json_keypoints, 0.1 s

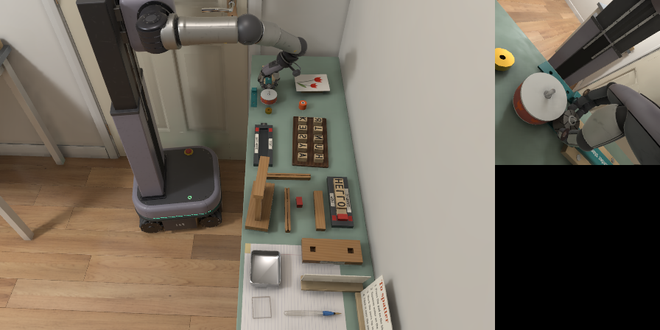R 451 -46 33, -1 0 -100, -99 14 1, 24, tips 13 20 105, 20 56 105, 5 56 105, -8 34 55. Base. Camera 234 -1249 1075, 7 61 -79, 99 -11 0
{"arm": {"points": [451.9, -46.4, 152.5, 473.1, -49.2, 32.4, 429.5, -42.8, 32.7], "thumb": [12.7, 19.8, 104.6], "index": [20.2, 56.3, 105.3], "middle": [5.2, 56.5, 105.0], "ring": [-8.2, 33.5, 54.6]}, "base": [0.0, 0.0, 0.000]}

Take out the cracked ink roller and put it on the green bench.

{"arm": {"points": [451.9, -46.9, 172.7, 465.2, -48.5, 52.7, 437.3, -44.4, 52.8], "thumb": [13.7, 33.9, 100.8], "index": [19.2, 49.6, 103.6], "middle": [5.4, 49.8, 102.3], "ring": [-8.2, 33.5, 51.6]}, "base": [-0.1, 0.1, 0.000]}
